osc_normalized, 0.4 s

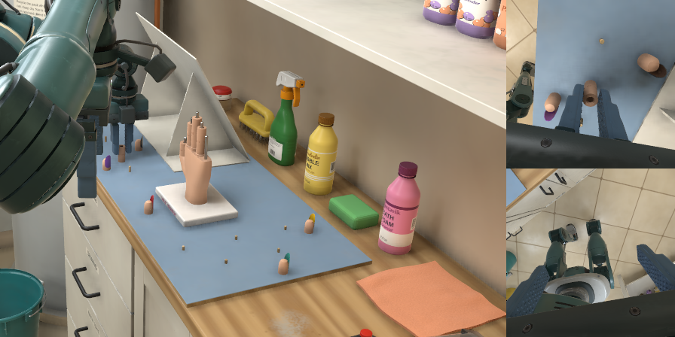R 252 -139 349, 0 0 -100, 0 -100 0, 110. L 263 605 43, 0 1 -100, 94 34 0, 19. Base. Camera 318 -960 735, 14 89 -42, 99 -12 7

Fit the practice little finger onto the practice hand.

[0.000, 0.000, 0.000, 0.000, 0.000, 0.000, -1.00, -0.002, -0.004, 0.000, 0.000, 0.000, 0.000, 0.99, 0.000, 0.000, 0.000]
